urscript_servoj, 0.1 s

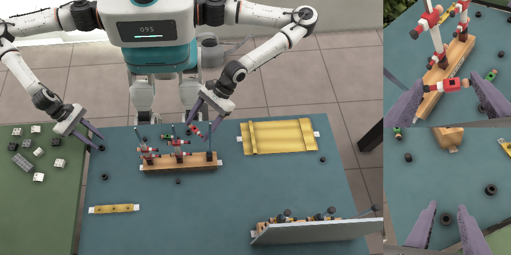R joints 103 80 -126 119 -76 35 -38, 420 -238 763, 28 55 -79, 89 -46 0, 37. L joints 100 77 -109 136 -107 38 16, 429 161 856, 47 -53 -71, -75 -66 0, 82. Torso joints 250. Base. Camera 943 182 1835, -47 -3 -88, 1 100 -4
servoj([1.7979, 1.3945, -2.1973, 2.0756, -1.3198, 0.6181, -0.6579]) # right
rq_move(182) # right
servoj([1.7505, 1.3522, -1.9056, 2.3733, -1.8605, 0.6669, 0.2840]) # left
rq_move(93) # left
set_torso([0.250])
set_base([0.000, 0.000, 0.0000])

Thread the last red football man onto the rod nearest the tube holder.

servoj([1.7978, 1.3951, -2.1973, 2.0754, -1.3184, 0.6178, -0.6599]) # right
servoj([1.8123, 1.2150, -1.8049, 2.4050, -1.9087, 0.8000, 0.5644]) # left
rq_move(112) # left
